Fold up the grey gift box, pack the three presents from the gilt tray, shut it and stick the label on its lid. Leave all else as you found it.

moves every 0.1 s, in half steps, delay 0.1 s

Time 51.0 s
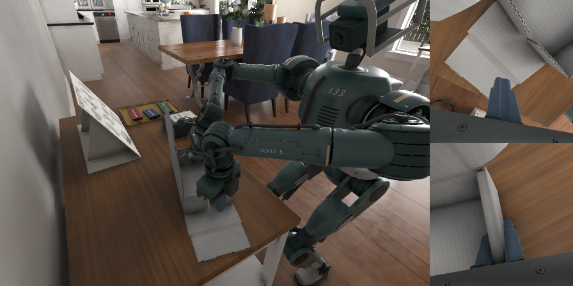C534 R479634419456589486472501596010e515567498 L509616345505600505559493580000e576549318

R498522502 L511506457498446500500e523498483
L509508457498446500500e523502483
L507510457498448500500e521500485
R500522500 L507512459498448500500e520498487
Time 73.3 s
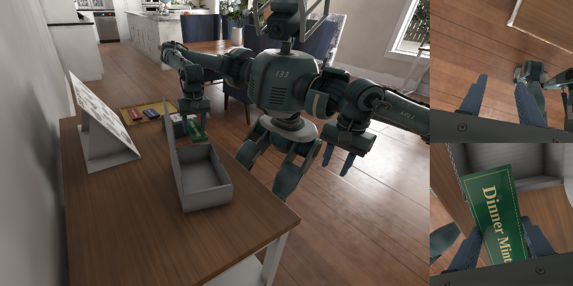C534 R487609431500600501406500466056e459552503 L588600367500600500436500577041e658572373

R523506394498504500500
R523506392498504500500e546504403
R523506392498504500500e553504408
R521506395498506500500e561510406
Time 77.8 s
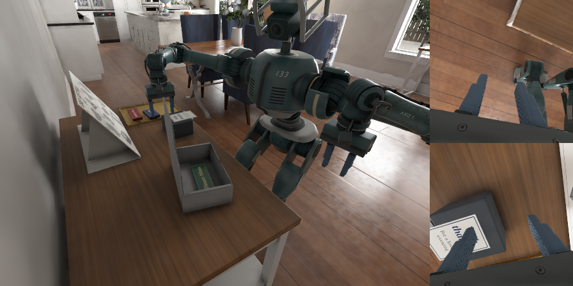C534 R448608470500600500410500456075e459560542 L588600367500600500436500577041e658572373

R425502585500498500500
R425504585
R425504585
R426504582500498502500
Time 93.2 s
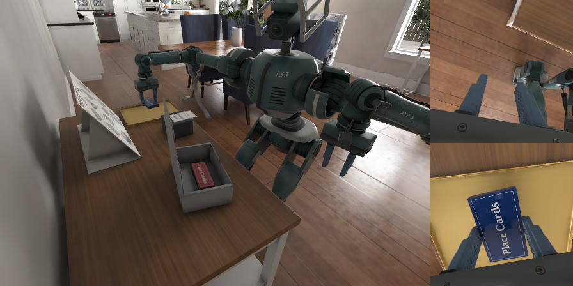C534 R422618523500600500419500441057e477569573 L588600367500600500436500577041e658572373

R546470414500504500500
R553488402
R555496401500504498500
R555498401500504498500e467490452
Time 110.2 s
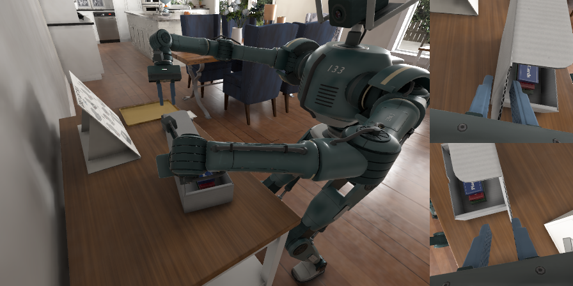C534 R462582432512587452404498472030e514548502 L483595360481571568596498529026e568555325

R500556471 L515504449462500488500e497460507
R507560466 L508500473
R508550472e499518494 Le498494502
hold
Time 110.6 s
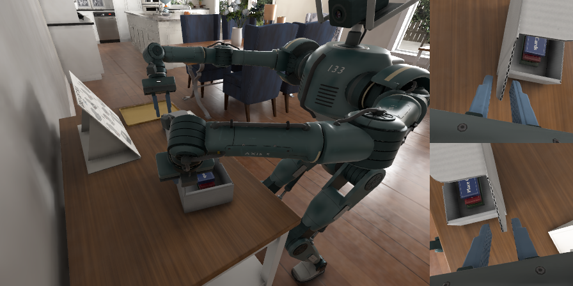C534 R461592427516586451404502471030e513553496 L485595351487586550596498529026e568548326

hold
R500498502
L500500500
hold
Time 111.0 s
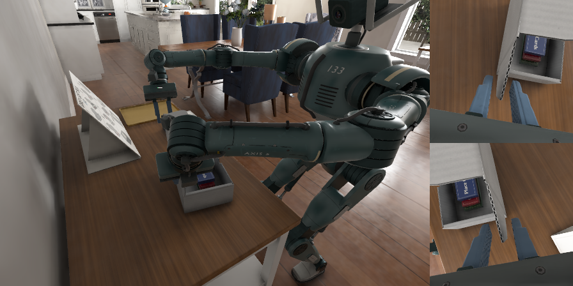C534 R461595425516586451404501471030e513554496 L485595351487586550596498529026e568548326

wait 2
R498500502 L500502502
hold
L500500502
hold
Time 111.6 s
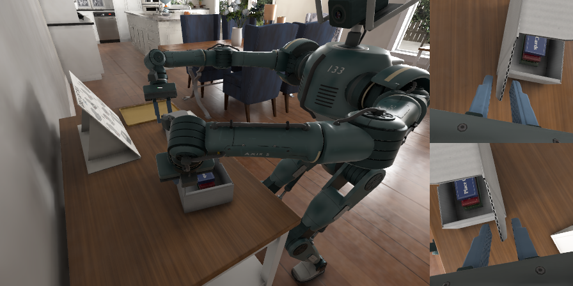C534 R461595426516586451404501471030e513554496 L485596352487586550596498529026e568548326

hold
R500500500500500500470 L500500500500500500474
hold
hold
hold
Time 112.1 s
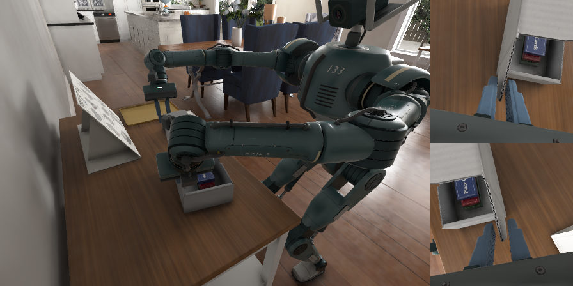C534 R461595426516586451404501471015e513554496 L485595352487586550596498529009e568548326

hold
hold
R502500500500504500500 L502500502500496500500
R509500502502524500500 L509500504498478500500
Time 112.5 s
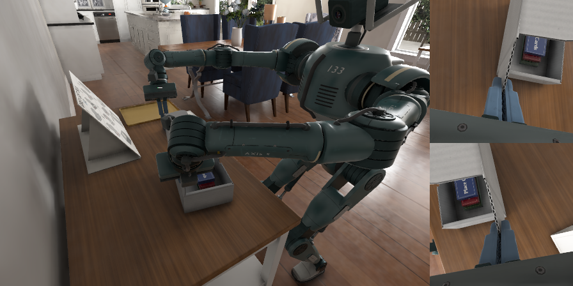C534 R461595426516586451404501471003e513554496 L485595352486586550596498529003e568548326

R517500502502546500500 L516500507498456500500
R523500503502556500500 L521500512500446498500
R523502501502558500500 L520500514500444498500
R522502497502558498500 L518500516502442500500
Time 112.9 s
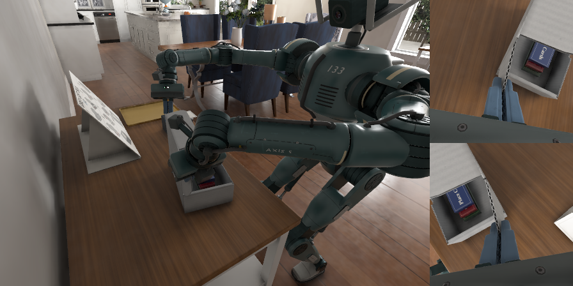C534 R465595426499586449400501503003e515554507 L488595353472586542582499557003e577546318

R521502495502558498500e511474532 L516500517500442500500e533464484
R521502493502558498500 L515500519502442498500
R521502491502558498500 L511500520502442498500
R518502490502558498500 L509500523500442498500
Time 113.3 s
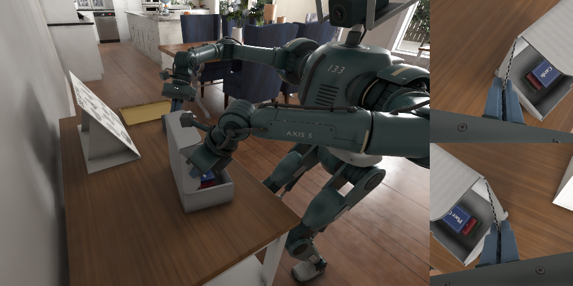C534 R469595425478586453410500543003e517549515 L492595357457586527552499586003e585540314

R518502488503558497500 L507500523500442498500
R515502486503558497500 L505500523500444498500
R515502484502558500500 L503500522500444500500e473462533
R514502482502558500500 L499500523502442498500e466464539
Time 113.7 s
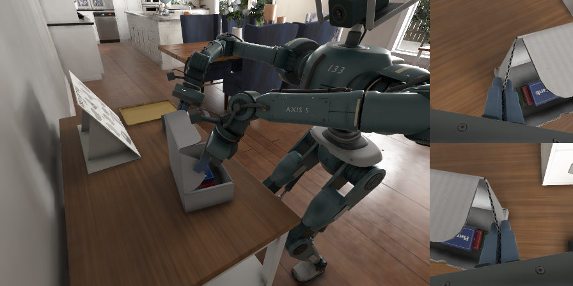C534 R473595422462586467435500576003e517545512 L493595361450586507513500599003e583532317

R512502481502560500500 L497500523502442498500e457470547
R510502479502558498500 L495500524500442498500e454476550
R508504482500554502500 L497502521500446502500e458480549
R515510493495534513500 L506508517497464513500
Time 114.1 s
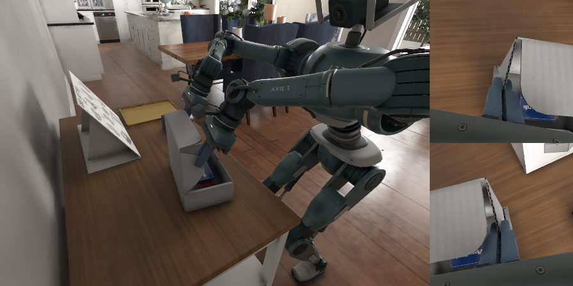C534 R475595418452586486471500596003e515541501 L493595366452586485471500596003e576526326

R521516503492514528500 L519514510492486527500
R527520510492502535500 L528520508490498535500
R525522511490500537500e500510510 L528522506490500535500
R523526509492500537500 L526524506492500535500
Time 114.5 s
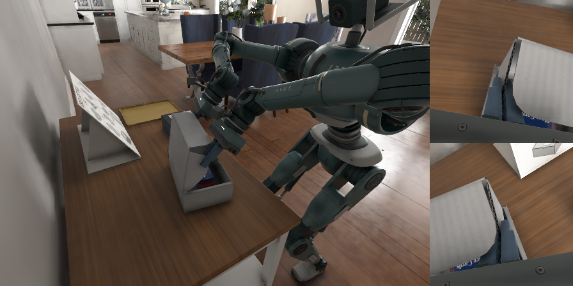C534 R480598418434574486481502598003e514542499 L497598368437573475462499592003e573524329

R521526510492502535500 L524526507492500535500
R520528508492502535500 L522528505492498535500e482564486
R518530508492502537500 L520528506492498535500e480580486
R516530507492502537500 L519530504492500535500e482586492
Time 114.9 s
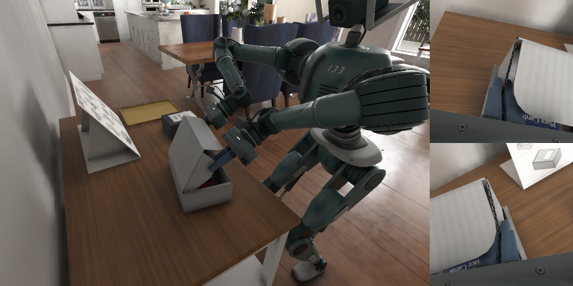C534 R485603420417552480480506598003e514547499 L501603370420552470463496593003e571532327

R513530505492502537500 L517532504492500535500e483588498
R512532506492502537500 L515534503492500537500e487596499
R509530504493502534500 L513532503493500534500
R507520503497502521500 L511520502497500521500e497558505
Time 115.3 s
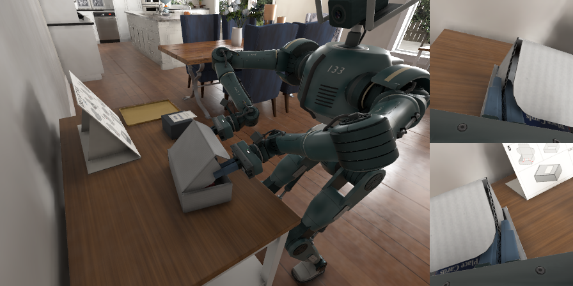C534 R488609421407527476478508597003e513556494 L505609371409527467464494593003e567551327

R500508502499504506500
hold
hold
R496502501 L502502498497506497511
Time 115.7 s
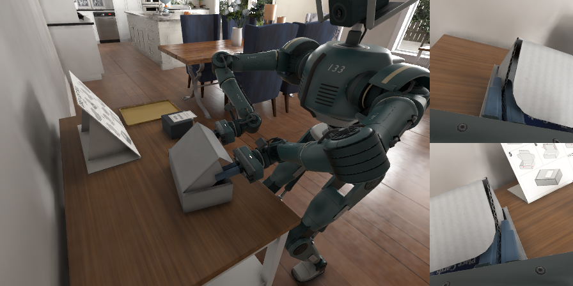C534 R489611421405521476477508597003e513560491 L505611371408521467465493593003e566558327

L503502495491510496500e515498484
L503502495493508497500
L503502497
L517496504e510514491
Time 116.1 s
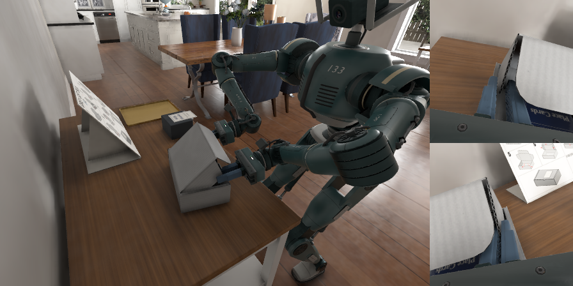C534 R489611421405521477478508597003e513560491 L506611370407521470469497595014e568557325

L535492510e517528486
L546490514e519534485
L544490513500500498500e521530483
L532492495503502485500e537512473
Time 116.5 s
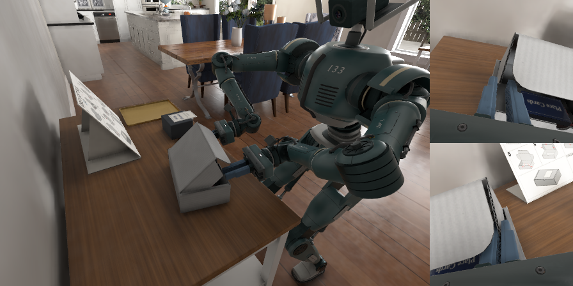C534 R489611421405521477478508597003e513560491 L513609373407521470469497595014e571562323

L515492476504502472500
L509492467507504468500
L507488470506506464500
L507474478498512457500
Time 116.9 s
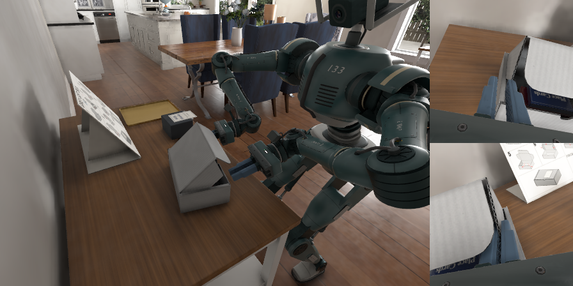C534 R489611421405521477478508597003e513560491 L517608368412540473471500596014e580559316

L506454490489520453500e543414480
L505444497485526452500e537408492
L504444499485526450500
L502450500484526448500
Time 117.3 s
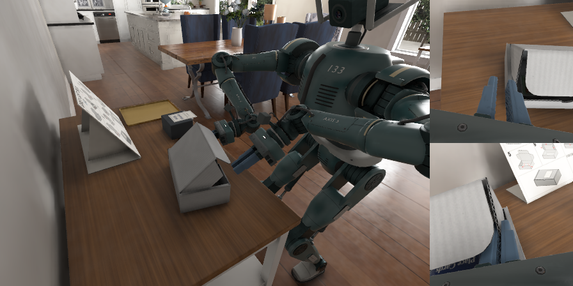C534 R489611421405521477478508597003e513560491 L518598366426565481487514598014e589543311

L501454506485528450540
L499464513487532454540
L493474522488538458540
L485488532492544463540
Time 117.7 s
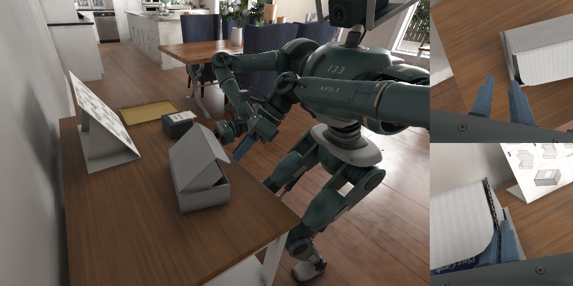C534 R489611421405521477478508597003e513560491 L518589367448584487515524596027e591531314

L479496542495548468540
L475504545495550470540
L474506547495552470535
L474508549495552470500e442500544
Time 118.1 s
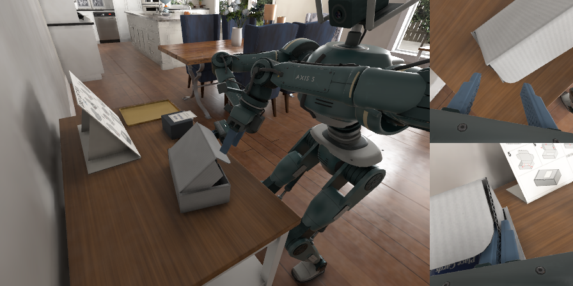C534 R489611421405521477478508597003e513560491 L514588376467594498552520583063e583528319

L474508549496550472500e441502548
L474506547496550472500e439508555
L474506547496550472500e436514562
L474508547495552470500e438514570
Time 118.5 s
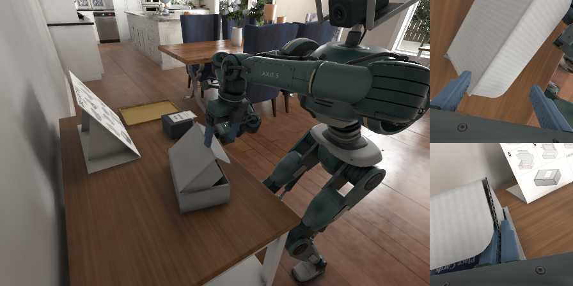C534 R489611421405521477478508597003e513560491 L508589386488599504581508558084e570529330

L475510545496548472500e441518573
L481520535498536480500
L488534521497522488500
L494542508
